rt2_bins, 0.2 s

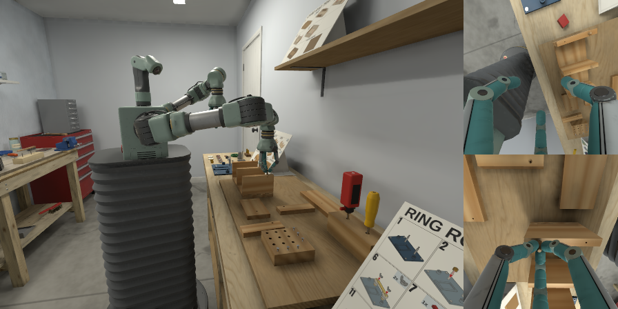R 539 -193 157, 0 0 -100, -77 64 0, 5, tips 0 -13 147, 8 4 146, -8 4 147. L 379 48 351, 0 0 -100, 100 3 0, 76, tips 0 46 147, 39 -23 147, -40 -23 146. Base. Camera 32 -1079 462, 34 91 -22, 94 -35 -1

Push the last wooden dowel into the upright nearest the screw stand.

0 128 128 128 128 128 128 243 128 125 129 129 129 129 126 130 129 128 128 128 128 128 128 120 128 128 128 128 128 128 128 128 128 128 128 128
